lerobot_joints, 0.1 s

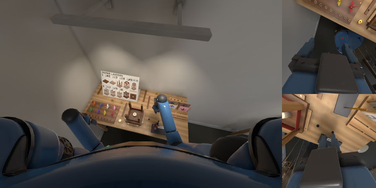R joints -11 0 102 1 -102 -14, 424 -144 159, -1 1 -100, 43 -90 -1, 18. L joints 40 -13 131 0 -112 -40, 292 396 254, 9 8 -99, 0 -100 -8, 94. Torso joints 839. Base. Camera 99 0 965, 54 0 -84, 0 -100 0
{"right_j1.pos": -11.4, "right_j2.pos": -0.5, "right_j3.pos": 102.1, "right_j4.pos": 0.6, "right_j5.pos": -101.9, "right_j6.pos": -14.0, "right_grip.pos": 19, "left_j1.pos": 40.2, "left_j2.pos": -12.7, "left_j3.pos": 131.5, "left_j4.pos": -0.1, "left_j5.pos": -112.2, "left_j6.pos": -40.4, "left_grip.pos": 100, "t1.pos": 839.5, "forward.pos": 0.0, "left.pos": 0.0, "turn_left.pos": 0.0}

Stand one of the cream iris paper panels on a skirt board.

{"right_j1.pos": -6.1, "right_j2.pos": 0.1, "right_j3.pos": 101.8, "right_j4.pos": 0.0, "right_j5.pos": -101.8, "right_j6.pos": -28.8, "right_grip.pos": 19, "left_j1.pos": 40.2, "left_j2.pos": -12.7, "left_j3.pos": 131.4, "left_j4.pos": -0.2, "left_j5.pos": -112.1, "left_j6.pos": -40.4, "left_grip.pos": 100, "t1.pos": 839.5, "forward.pos": 0.0, "left.pos": -0.1, "turn_left.pos": 0.0}
